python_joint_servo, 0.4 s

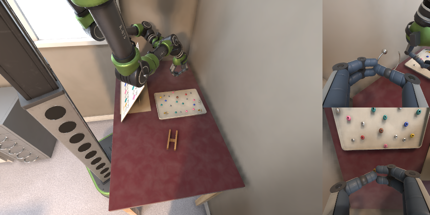R joints -25 10 79 -33 -64 -122, 555 -65 119, 2 0 -100, -91 43 -1, 0, tips 0 -7 129, 12 7 132, -12 6 130. L joints 6 14 66 65 -91 -29, 629 64 231, 63 -77 -14, -72 -51 -47, 0, tips 0 3 128, 12 -6 131, -12 -6 131. Torso joints 784. Base. Camera -38 -600 732, 42 49 -77, 78 -63 2
right.servo_j([-0.428, 0.177, 1.385, -0.582, -1.121, -2.132])
right.gripper.move(0.000)
right.move_thumb(0.000, -0.007, 0.129)
right.move_index(0.012, 0.007, 0.132)
right.move_middle(-0.012, 0.006, 0.130)
left.servo_j([0.108, 0.250, 1.149, 1.142, -1.580, -0.500])
left.gripper.move(0.000)
left.move_thumb(0.000, 0.003, 0.128)
left.move_index(0.012, -0.006, 0.131)
left.move_middle(-0.012, -0.006, 0.131)
torso.move(0.784)
base.move(0.000, 0.000, 0.000)

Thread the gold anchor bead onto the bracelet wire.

right.servo_j([-0.442, 0.198, 1.519, -0.557, -1.237, -2.249])
right.move_thumb(0.000, -0.006, 0.129)
right.move_index(0.012, 0.004, 0.130)
left.move_thumb(0.000, -0.004, 0.123)
left.move_index(0.012, 0.001, 0.127)
left.move_middle(-0.012, 0.001, 0.127)
base.move(0.000, 0.000, 0.001)
